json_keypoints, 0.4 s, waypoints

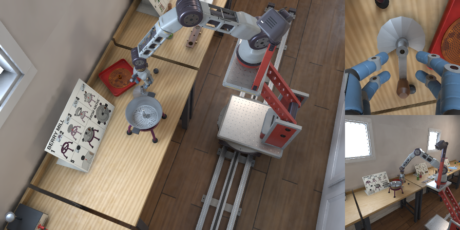R 687 303 112, 1 0 -100, 97 -25 1, 44, tips 19 -30 147, 18 30 147, -18 31 147, -18 -30 147. Base. Camera 156 1130 1703, 17 -39 -91, -94 -35 -2
{"arm": {"points": [685.9, 302.7, 232.2, 656.1, 310.8, 111.9, 717.9, 294.6, 112.5], "thumb": [18.8, -30.0, 146.6], "index": [18.4, 29.9, 147.1], "middle": [-18.4, 30.7, 146.7], "ring": [-18.4, -30.2, 146.7]}, "base": [0.0, 0.0, 0.000]}

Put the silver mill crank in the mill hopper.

{"arm": {"points": [685.9, 302.6, 196.9, 656.2, 310.9, 76.6, 718.1, 294.6, 77.3], "index": [18.4, 30.0, 147.0], "middle": [-18.4, 30.3, 146.6], "ring": [-18.4, -30.0, 146.6]}, "base": [0.0, -0.2, 0.000]}
